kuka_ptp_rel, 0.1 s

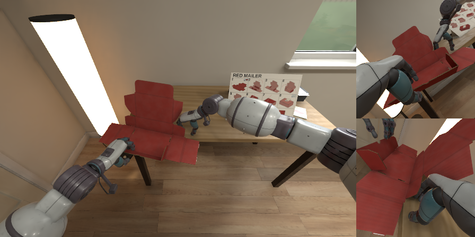R joints 90 39 -79 90 81 -48 -20, 759 -53 800, 0 0 -100, 41 91 0, 44, tips 22 25 153, 30 90 154, 6 89 155. L joints 12 42 -8 136 12 -47 30, 574 233 847, 44 -11 -89, -87 20 -46, 37, tips 21 -29 154, 30 -86 155, 6 -87 155. Torso joints 450. Base. Head 0 43. Camera 212 0 1412, 73 0 -68, 0 -100 0

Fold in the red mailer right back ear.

R: GRIP(43.6)
L: PTP_REL {A1 0.44, A2 -0.82, A3 -0.61, A4 -1.43, A5 -0.56, A6 1.35, A7 -0.34}
L: GRIP(28.3)
L: SET_index({index_x 0.0, index_y 1.1, index_z 0.0})
L: SET_middle({middle_x 0.0, middle_y 1.4, middle_z 0.1})
